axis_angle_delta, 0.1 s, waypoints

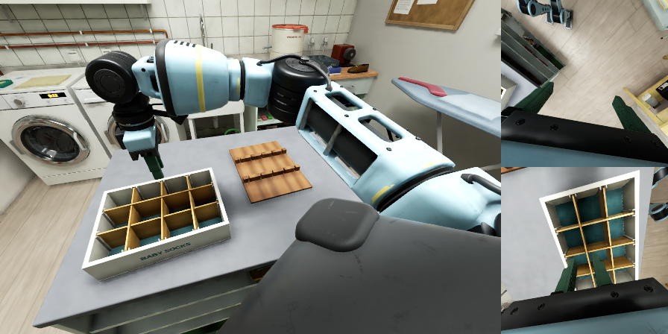R 582 -154 164, 0 0 -100, -90 44 0, 29. L 356 385 291, 0 0 -100, 0 100 0, 110. Base. Head -46 41. Camera 183 -61 468, 52 -55 -65, -72 -69 0

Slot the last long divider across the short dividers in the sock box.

done
